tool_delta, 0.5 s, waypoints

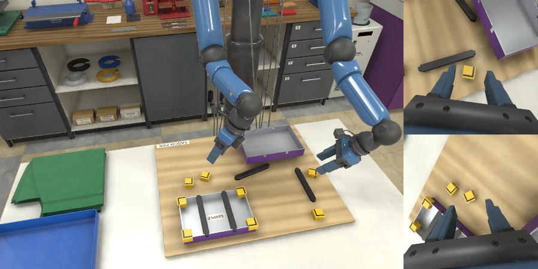R 37 716 677, -42 91 -2, 51 25 82, 56. L 399 758 670, -58 80 19, 31 0 95, 56. Base. Camera 840, -1 68 74, 100 2 0

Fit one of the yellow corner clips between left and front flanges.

R530442528511531443500 B500500500
